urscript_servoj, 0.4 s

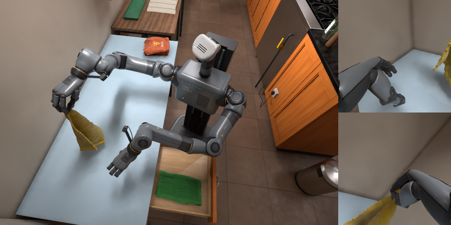R joints 61 87 -19 104 68 -70 36, 626 -373 1238, 49 -2 -87, 87 -4 49, 0, tips 18 48 119, 25 60 124, 6 60 124, -13 55 121. L joints 74 14 -47 80 37 -76 75, 665 -165 986, 6 -41 -91, -100 1 -7, 65, tips 17 -6 124, 27 -87 125, 6 -88 125, -16 -88 121. Torso joints 514. Base. Camera 777 167 1841, -48 -25 -84, -50 87 2
servoj([1.0704, 1.5227, -0.3394, 1.8073, 1.1902, -1.2254, 0.6210]) # right
rq_move(255) # right
set_thumb([0.018, 0.048, 0.119]) # right
set_index([0.025, 0.060, 0.124]) # right
set_middle([0.006, 0.060, 0.124]) # right
set_ring([-0.013, 0.055, 0.121]) # right
servoj([1.2967, 0.2370, -0.8249, 1.3942, 0.6441, -1.3225, 1.3131]) # left
rq_move(82) # left
set_thumb([0.017, -0.006, 0.124]) # left
set_index([0.027, -0.087, 0.125]) # left
set_middle([0.006, -0.088, 0.125]) # left
set_ring([-0.016, -0.088, 0.121]) # left
set_torso([0.514])
set_base([0.000, 0.000, 0.0000])

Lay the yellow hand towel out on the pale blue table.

servoj([1.0746, 1.5205, -0.3408, 1.8240, 1.1836, -1.2347, 0.6385]) # right
set_thumb([0.020, 0.061, 0.113]) # right
set_index([0.024, 0.045, 0.119]) # right
set_middle([0.006, 0.055, 0.121]) # right
set_ring([-0.013, 0.056, 0.121]) # right
servoj([1.2460, 0.2050, -0.8025, 1.4607, 0.5400, -1.3236, 1.5128]) # left
rq_move(67) # left
set_thumb([0.017, -0.003, 0.124]) # left
set_index([0.027, -0.090, 0.125]) # left
set_middle([0.006, -0.091, 0.125]) # left
set_ring([-0.016, -0.091, 0.121]) # left
